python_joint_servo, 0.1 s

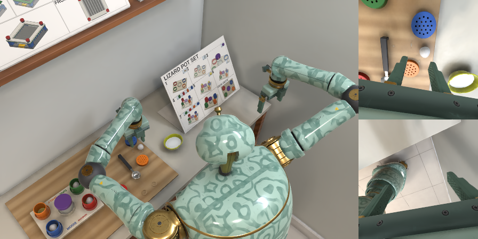R joints 40 130 -26 124 152 -94 39, 305 -458 185, -1 0 -100, 0 -100 0, 110. L joints 97 20 -77 86 130 -126 108, 535 79 83, -1 0 -100, -2 -100 0, 43. Torso joints 259. Base. Camera -231 405 1199, 52 -37 -77, -58 -81 0
right.servo_j([0.691, 2.264, -0.459, 2.157, 2.652, -1.641, 0.686])
right.gripper.move(0.110)
left.servo_j([1.686, 0.355, -1.351, 1.505, 2.275, -2.205, 1.891])
left.gripper.move(0.043)
torso.move(0.259)
base.move(0.000, 0.000, 0.000)

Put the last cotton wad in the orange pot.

right.servo_j([0.691, 2.263, -0.460, 2.157, 2.652, -1.640, 0.686])
left.servo_j([1.661, 0.311, -1.343, 1.469, 2.216, -2.185, 1.880])
